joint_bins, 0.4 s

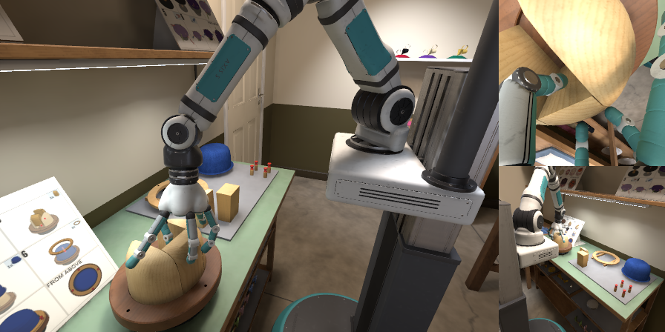R joints -39 34 108 -157 -35 27, 437 379 960, -8 23 -97, -99 10 10, 65, tips 0 -41 147, 113 -37 129, 24 32 146, -24 33 147, -110 -35 132. Torso joints 767. Base. Camera 167 740 1349, 30 -86 -40, -94 -34 2

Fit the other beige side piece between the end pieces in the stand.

142 97 151 165 135 130 106 128 128 128 128 128 128 128 128 128 128 128 128 128 128 128 128 128 128 128
